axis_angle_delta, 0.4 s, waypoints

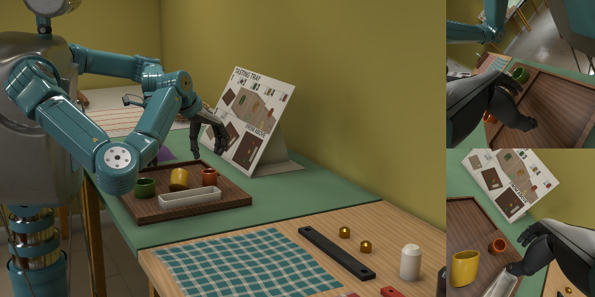R 502 -156 932, -1 0 -100, 88 48 0, 52, tips 15 13 124, 21 80 125, 4 80 125. L 354 -31 887, 0 0 -100, 6 100 0, 68, tips 15 -5 124, 21 -88 126, 4 -89 125. Base. Camera 330 -1631 1400, 14 95 -30, 99 -15 -2

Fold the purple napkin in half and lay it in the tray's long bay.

right position: 3.9 13.1 0.0; rotation: 0.00 -0.01 1.00 24.6; gripper: 5.2; thumb: 0.0 -0.1 0.0; index: 0.0 0.0 0.0; middle: 0.0 0.0 0.0
left position: 0.5 14.0 -1.7; rotation: 0.00 -0.01 -1.00 12.7; gripper: 6.8; thumb: 0.0 0.0 0.0; index: 0.0 -0.1 0.0; middle: 0.0 0.0 0.0
base: 0.0 0.0 0.0
